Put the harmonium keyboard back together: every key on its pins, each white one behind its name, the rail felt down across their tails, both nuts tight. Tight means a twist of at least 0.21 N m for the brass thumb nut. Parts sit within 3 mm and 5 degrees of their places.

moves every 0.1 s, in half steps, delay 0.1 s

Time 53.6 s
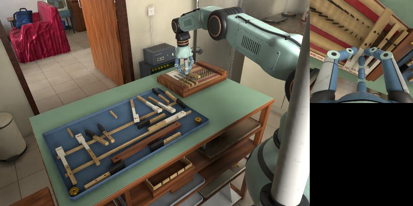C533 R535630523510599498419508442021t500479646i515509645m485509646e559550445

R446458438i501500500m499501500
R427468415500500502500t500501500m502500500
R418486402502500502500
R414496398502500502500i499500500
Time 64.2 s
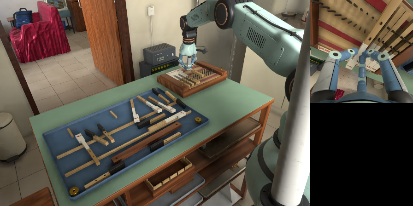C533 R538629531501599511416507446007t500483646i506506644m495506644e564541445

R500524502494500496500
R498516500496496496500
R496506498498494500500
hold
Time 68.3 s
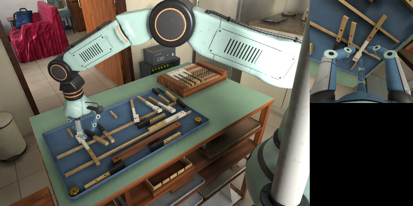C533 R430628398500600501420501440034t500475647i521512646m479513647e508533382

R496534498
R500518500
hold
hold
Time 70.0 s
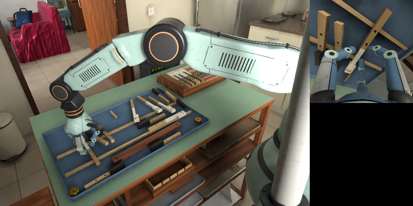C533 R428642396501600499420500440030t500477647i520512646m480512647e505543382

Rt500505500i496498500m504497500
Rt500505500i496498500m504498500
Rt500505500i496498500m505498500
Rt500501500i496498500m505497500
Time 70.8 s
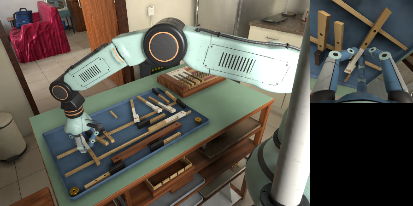C533 R428642396501600499420500440017t500481647i512508647m486509646e505543382

Rt500508497i494496496m507495497
Rt500513494i488492492m513492493
Rt500516492i484489489m517490490
R500492500i488489492m512491493
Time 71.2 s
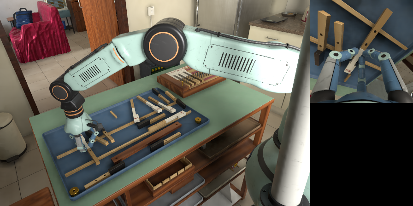C533 R428642396501600499420500440008t500483646i506507644m492507644e505543382

R500474500t500516492i492489494m507491495
R504450506t500515493i493489494
R511424515
R530418538
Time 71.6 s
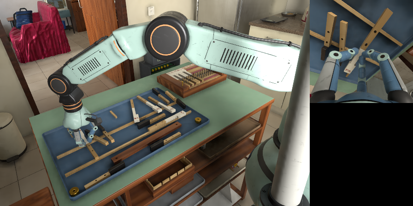C533 R428634397500600500420500440007t500483646i505507644m493507644e506539382

R552428568i494488494m506490495
R570448591500500498500
R578474601
R579492603502500498500
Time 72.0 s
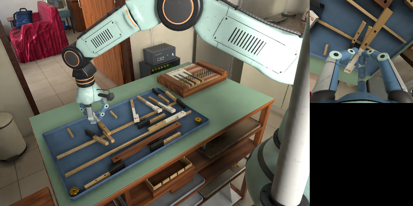C533 R441620413500600500420500440007t500483647i506506644m493506644e515524388

R579500603502502498500t500516492i495487494m505490495
R581500606502502496500
R581500606
R579500603502500498500t500515493i489491492m510492493
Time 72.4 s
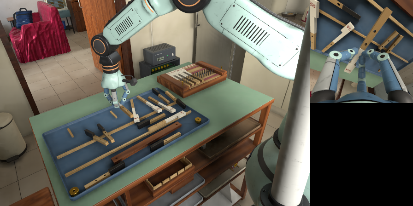C533 R458620435502600501419502441007t500483647i506506644m493506644e524517399

R579498603502502498500
R581500604
R581500606502502498500
R579500605504502496500
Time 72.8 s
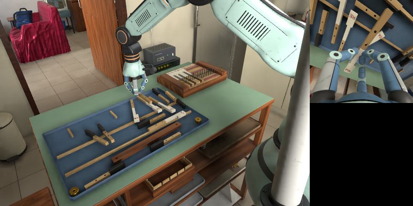C533 R476620458502600501419503442007t500483647i505506644m493506644e533515409

R579500603
R579500603
R581500606502500498500
R581500606
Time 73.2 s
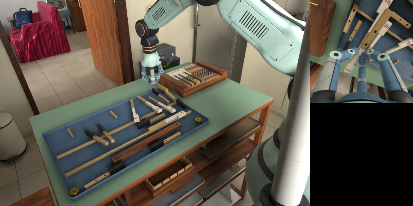C533 R493620480504600502418504442007t500483647i505506644m493506644e541517419

R581500606502502498500
R579500603
R576502597502500498500
R563500578
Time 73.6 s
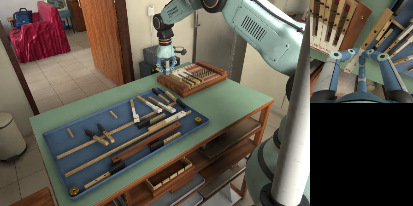C533 R511620503505600503418505443007t500483647i505506644m493506644e549524431

R544500557
R526500534
R509500515
hold
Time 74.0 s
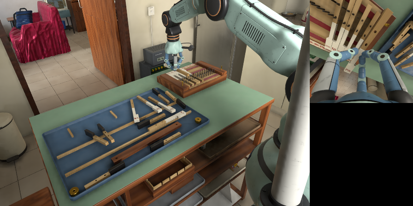C533 R520620514505600503418506443007t500483647i505506644m493506644e554532437

hold
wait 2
B500499500
B500494500
R502500500 B500486500
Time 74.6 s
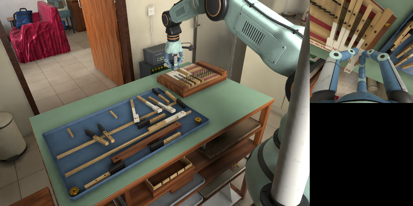C533 R520620514505600504418506443007t500483647i505506644m493506644e554532437

B499479500
B499473499
B499469499
Ri490489492 B499467499
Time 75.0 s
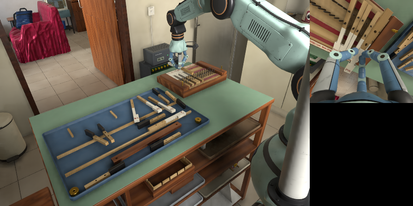C533 R527620518505600504418506443007t500483647i505506644m493506644e561532442

B499467500
B499468500
B499471499
B499476499
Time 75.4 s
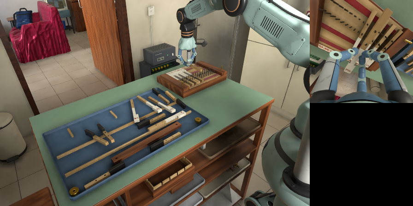C533 R539620526505600504418506443007t500483647i505506644m493506644e573532450

B500482500
B500489500
hold
hold
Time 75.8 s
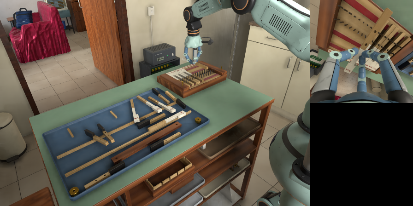C533 R546620531505600504418506443007t500483647i505506644m493506644e580532454

R498502498 B500500500
R498512500502500500500
R500522500502502500500
R498526498502502500500
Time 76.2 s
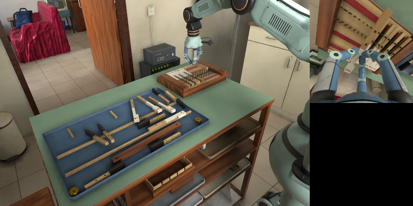C533 R546621531505600504418507443007t500483647i505506644m493506644e580532454

R498526498502502500500
R498522500
R500516500
R500512500
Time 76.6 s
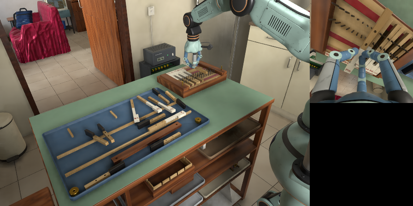C533 R546627531505600505417507444007t500483647i505506644m493506644e579534455

R500510500
R500512500
R500514500498500498500
R498516502492500495500
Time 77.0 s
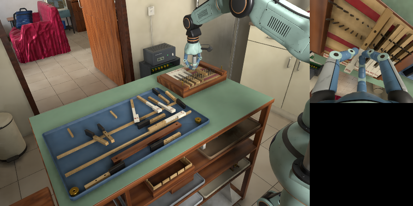C533 R546629531505600505417507444007t500483647i505506644m493506644e579535455

R498516504488500493500
R498512502492496495500i489491492
R498504498498494498500
hold
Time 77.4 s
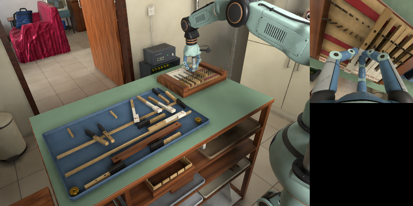C533 R546632531509600499418507443007t500483647i505506644m493506644e578543458

hold
hold
Rt500511495i492493494m508494495
R500498500t500504498i497497498m503498498
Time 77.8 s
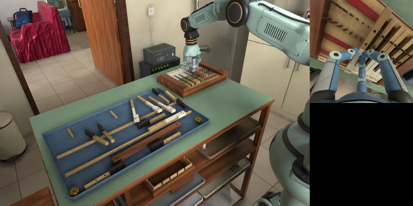C533 R546632531509600500419507442007t500483647i505506644m493506644e578543457

R500496500t500499500i501501500m499500500
R500494500t500497500i503502500m497502500
R498482500t500495500i504502500m496502500
R494468496t500492499i511504501m490504501
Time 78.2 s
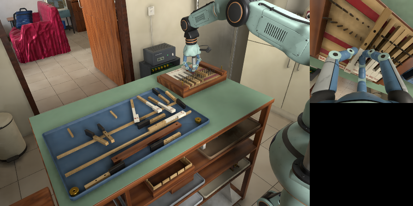C533 R546631531509600500419507442011t500481647i507508644m492507644e578542457

R473458482t500495499i512504502m490504502
R446458464498502502500t500499500m491503502
R421472447498502502500
R404484436500502504500i503501501
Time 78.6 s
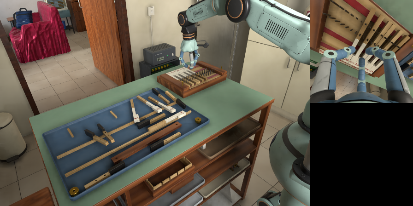C533 R540624527508600499419507442029t500475646i518511646m482511645e576538454

R400494431500504506500
R398498431500504506500m499500501
R398500431500504506500
R400504431
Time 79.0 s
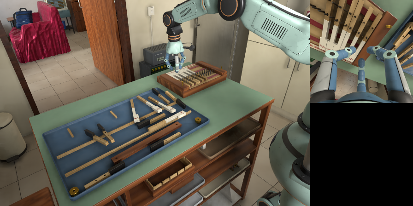C533 R518621513505600499417504444031t500476647i520512646m480512646e566535447

R402516431500502504500
R410532438500502506500
R435546456
R460554473500502504500
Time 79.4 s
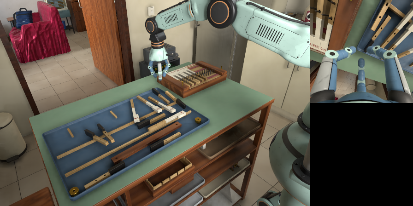C533 R497625498502600499416502446032t500476647i520512647m479512647e556539440

R483548489
R494534498
R500518500
hold
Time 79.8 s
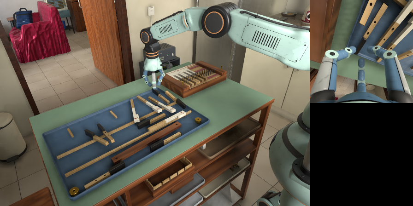C533 R492634495501600499415500447032t500476647i520512647m479512647e553546439

hold
R502508500
R504516500502502502500
R504524500
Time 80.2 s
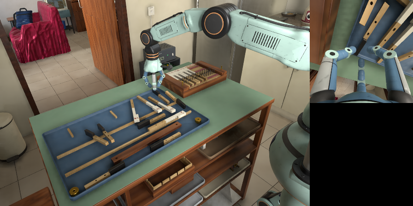C533 R492636495500600499415500447032t500476647i520512647m479512647e553547440

R500524502
R500522500
R500512500
R500506500
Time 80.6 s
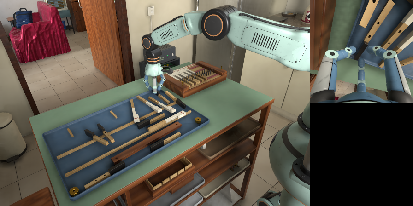C533 R492641495500600500415500447032t500476647i520512647m479512647e553548440

hold
hold
hold
Rt500505500i496497500m505497500
hold
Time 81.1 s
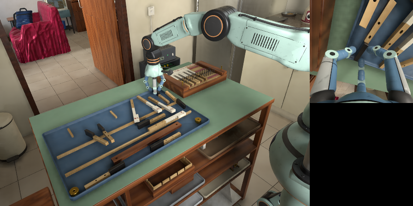C533 R492642495500600500415500447031t500476647i520512647m479512647e553548440

Rt500506500i496497500m505497500
Rt500506500i496497500m505497500
Rt500505500i496498500m505497500
Rt500501500i495498500m505497500
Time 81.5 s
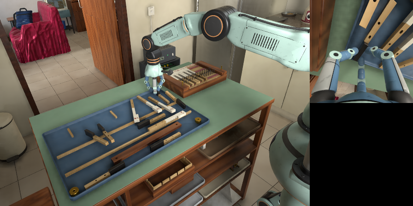C533 R492642495500600500415500447019t500483647i516509647m485509647e553548440

Ri495497499m501499499
Ri495496500
Ri495496500
hold
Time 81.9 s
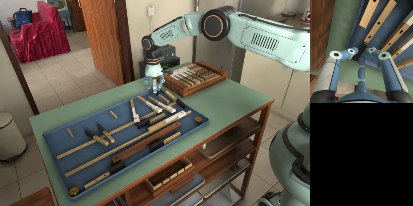C533 R492642495500600500415500447015t500482647i511507647m487508647e553548440

Rt500505498i496497498m503498499
Rt500511495i491493493m510494495
Rt500515493i485490489m516490491
Rt500516492i486489489m515490490
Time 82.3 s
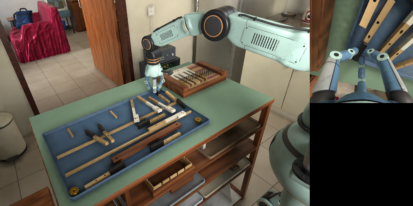C533 R492642495500600500415500447008t500483647i506506646m491507645e553548440

R500492500t500517492i489489492m510491493
R500478500i490489492m509491494
R504456502t500515492i490488492m508490494
R510432507t500515492
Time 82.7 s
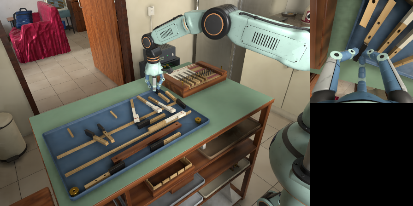C533 R492638495500600500415500447006t500484647i505506645m493506644e553547440

R527420520500498498500
R552420539500498496500t500516492i491487492
R574440559500498496500i488490491m512491492
R588464570500498496500
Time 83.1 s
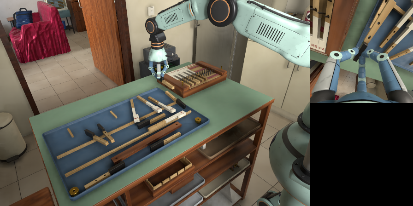C533 R500622501501600501416501446006t500484647i505506645m493506644e557537440

R595484574500498496500
R597496575500498496500
R597500575502498494500
R597504575502498494500
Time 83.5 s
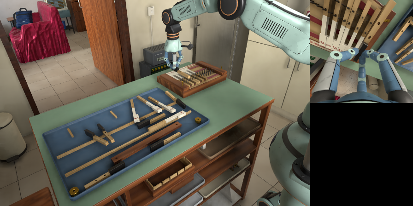C533 R521619517503600501416503445006t500484647i505506645m493506644e567534447

R588506568500498496500
R574510559500498496500
R551518541
R527524520
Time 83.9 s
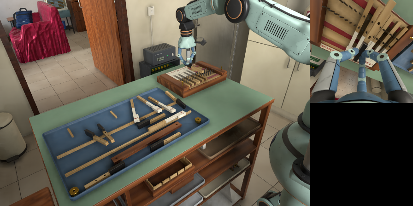C533 R539621531506600501417506444006t500484647i505506645m493506644e575539455

R508520507
R500510502
hold
hold
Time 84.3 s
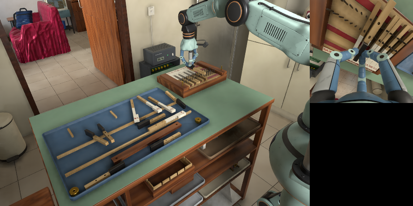C533 R541624532506600502417506444006t500484647i505506645m493506644e577542457

hold
R500506498504498498500
R498512498504496496500
R498516498
R500520500502498500500
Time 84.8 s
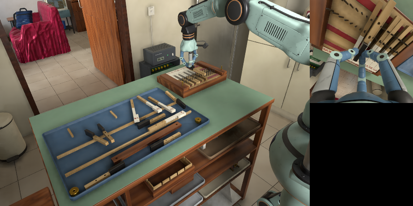C533 R541625532508600504418508443006t500484647i505506645m493506644e576541456

R500522502
R500522500500500500500
R500522500
R500520500
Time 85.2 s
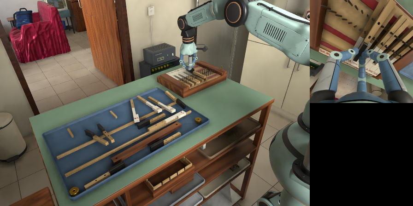C533 R541630532508600504419509442006t500484647i505506645m493506644e576543456

R500512500
R500504500
hold
hold
R500498500t500513493i490491492m509492493
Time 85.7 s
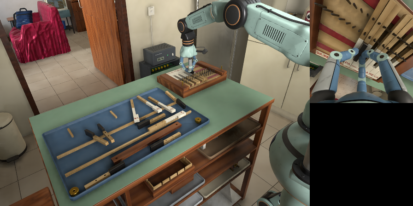C533 R541633532508600504419509442006t500484647i505506645m493506644e576544457

Rt500505497i500497498m500497498
R500496500t500496499i512503501m490503501
R500494500t500492500i516506502m486506503
R500480500t500492500i517506502m485506503
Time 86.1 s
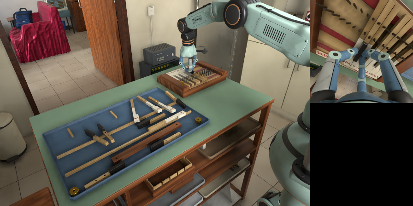C533 R541632532508600504419509442013t500481646i509507645m489507644e576544457

R498466494500502500500i510505502m491504502
R484456469500506500500t500499500i503502500m497501500
R468456438500512500500
R454466409500518500500i499499500m501500500
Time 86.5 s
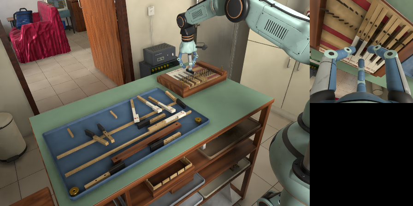C533 R539625528508600504417509445034t500475647i522513646m478512647e576538455

R447484394498522502500
R443494386498524502500
R443498386498528502500
R443500386498530502500
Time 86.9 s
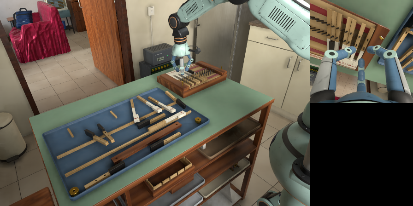C533 R527622505507600503409508460033t500476647i521512647m479512647e571521443

R441500384498532502500
R443500386498532502500
R443500386498534502500
R443500388500534502500
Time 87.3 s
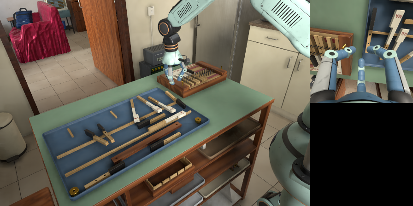C533 R514622480506600501402506483032t500476647i521512647m479512647e565513431

R443500388500536502500
R443500386498536504500
R443500386498538504500
R443500386500538502500
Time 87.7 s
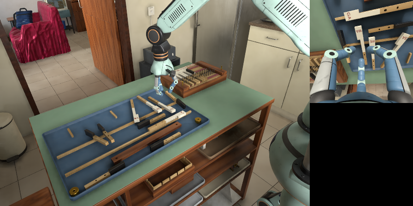C533 R502622455505600500401505510032t500476647i521512647m479512647e560508420

R445500386500536502500
R443500384500536502500
R443500386500536502500
R443500388500536504500
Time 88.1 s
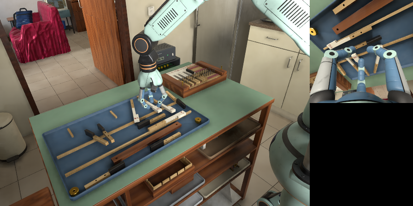C533 R489622430504600500407503537032t500476647i521512647m479512647e554507409

R443500388500536504500
R443500386500534502500
R443502386500530502500
R443502386500528502500
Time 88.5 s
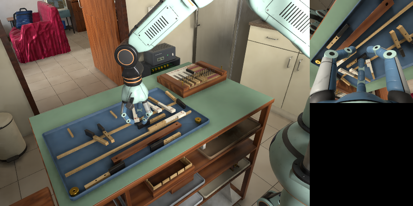C533 R477622406502600500420502559032t500476647i521512647m479512647e547509397

R443504386500528502500
R445516388500526502500
R449532396500522502500
R463550425500516502500
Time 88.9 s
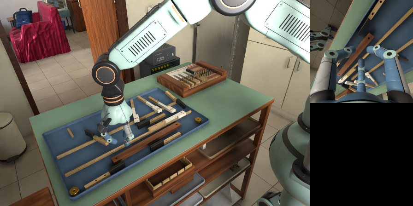C533 R465624382501600500433501574032t500476647i521512647m479512647e540517384

R479560455500512502500
R491550483500508502500
R496534498
R500516502
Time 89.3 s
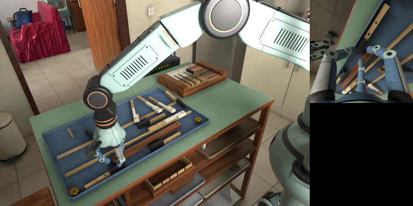C533 R460635373501600501439500580032t500476647i521512647m479512647e534527378

R500506500
hold
hold
R500508502
R500516504498498502500
